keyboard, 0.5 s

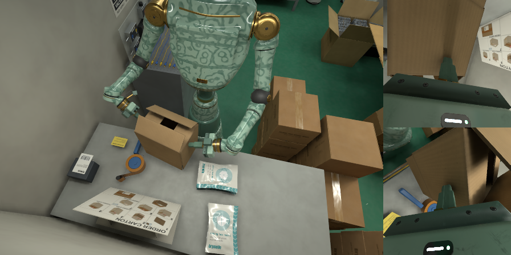R -275 905 544, 64 70 -34, 61 -72 -33, 0. L -18 900 399, -94 30 16, -17 -1 -99, 0. Base. Camera 1148, -2 87 49, 100 2 0

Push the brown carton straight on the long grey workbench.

R> d10 f1 s57 q11 z5 L> d30 f1 s7 q11
